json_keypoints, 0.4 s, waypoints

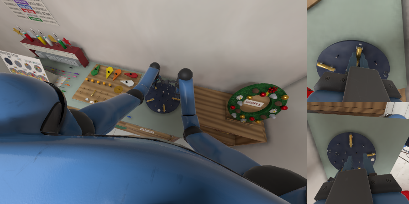R 530 -39 175, 6 2 -100, -97 -23 -6, 32. L 644 162 51, 0 1 -100, 81 -58 0, 12. Base. Camera 91 17 851, 44 12 -89, 27 -96 0
{"right": {"points": [522.4, -42.0, 294.4, 554.9, -33.3, 176.4, 504.3, -45.5, 173.0]}, "left": {"points": [643.9, 160.6, 171.0, 657.4, 152.7, 51.0, 631.3, 171.4, 51.1]}, "base": [0.0, 0.0, 0.000]}

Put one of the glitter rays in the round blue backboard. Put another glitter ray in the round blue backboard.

{"right": {"points": [522.7, -42.2, 294.2, 554.3, -30.4, 176.1, 505.1, -47.5, 172.7]}, "left": {"points": [644.9, 161.3, 167.7, 653.6, 156.9, 47.7, 637.1, 168.6, 47.8]}, "base": [0.1, -0.2, 0.000]}
